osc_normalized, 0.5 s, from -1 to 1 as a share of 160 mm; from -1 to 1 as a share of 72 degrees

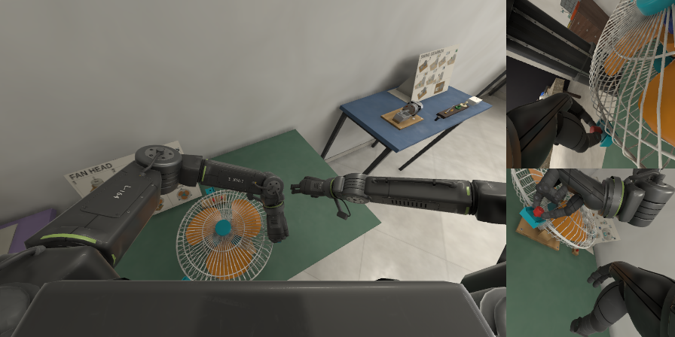R 423 -191 212, 32 2 -95, 24 97 10, 61, tips 13 3 105, 20 76 106, 6 76 105, -8 34 55, -18 33 50. L 276 -85 186, -4 -31 -95, 100 -8 -2, 2, tips 13 -29 104, 13 -50 105, 6 -38 53, -8 -36 48, -18 -35 43. Base. Head 0 54. Camera 127 -2 790, 58 0 -81, 0 -100 0

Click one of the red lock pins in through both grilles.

[0.000, 0.000, 0.000, 0.000, 0.000, 0.000, -0.52, 0.000, 0.000, 0.000, 0.000, 0.000, 0.000, 0.000, 0.000, 0.000, 0.000, 0.000, 0.000, 0.000, 0.000, 0.000, 0.002, 0.002, -0.060, 0.000, 0.000, 0.000, 1.00, 0.003, -0.007, -0.003, 0.004, 0.009, -0.006, 0.000, 0.000, -0.008, -0.006, 0.000, -0.006, 0.000, 0.000, 0.000, 0.000, 0.000, 0.000, 0.000, 0.000]
